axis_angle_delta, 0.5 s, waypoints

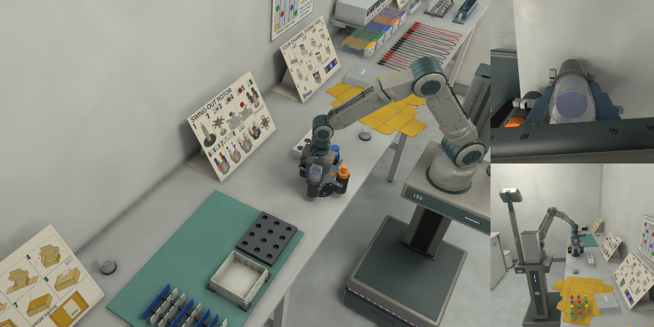R 363 -410 938, 2 0 -100, 18 -98 1, 48. Base. Camera 1440 39 2083, -59 -42 -69, -57 82 -1

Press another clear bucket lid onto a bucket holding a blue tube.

position: 0.0 0.0 -1.0; gripper: 4.1
base: 0.0 0.0 0.0
